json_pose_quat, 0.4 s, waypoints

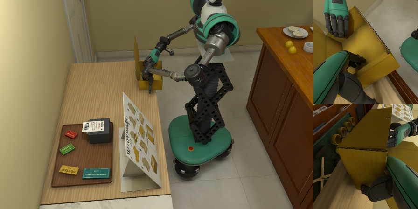R 410 -100 911, 73 -4 -69, 8 100 3, 5, tips 12 38 123, 20 58 124, 5 58 124, -12 59 121, -27 59 109. L 400 120 900, 2 6 -100, 8 100 6, 96, tips 15 12 123, 21 -104 125, 3 -107 125, -13 -107 121, -28 -104 102. Base. Camera 501 1681 2126, -7 -75 -66, -100 9 0
{"right": {"position": [0.410, -0.100, 0.911], "rotation": [0.396, 0.042, 0.917, -0.003], "gripper": 0.005, "thumb": [0.012, 0.038, 0.123], "index": [0.020, 0.058, 0.124], "middle": [0.005, 0.058, 0.124], "ring": [-0.012, 0.059, 0.121], "little": [-0.027, 0.059, 0.109]}, "left": {"position": [0.400, 0.120, 0.900], "rotation": [0.008, 0.038, 0.999, 0.031], "gripper": 0.096, "thumb": [0.015, 0.012, 0.123], "index": [0.021, -0.104, 0.125], "middle": [0.003, -0.107, 0.125], "ring": [-0.013, -0.107, 0.121], "little": [-0.028, -0.104, 0.102]}, "base": [0.000, 0.000, 0.000]}

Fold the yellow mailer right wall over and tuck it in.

{"right": {"position": [0.409, -0.102, 0.895], "rotation": [0.400, 0.036, 0.916, -0.017], "gripper": 0.000, "thumb": [0.016, 0.052, 0.118], "index": [0.021, 0.053, 0.122], "middle": [0.005, 0.055, 0.124], "ring": [-0.013, 0.059, 0.121], "little": [-0.027, 0.059, 0.110]}, "left": {"position": [0.400, 0.124, 0.893], "rotation": [0.003, 0.040, 0.998, 0.047], "index": [0.021, -0.106, 0.125], "middle": [0.005, -0.100, 0.128]}, "base": [0.000, 0.000, -0.001]}
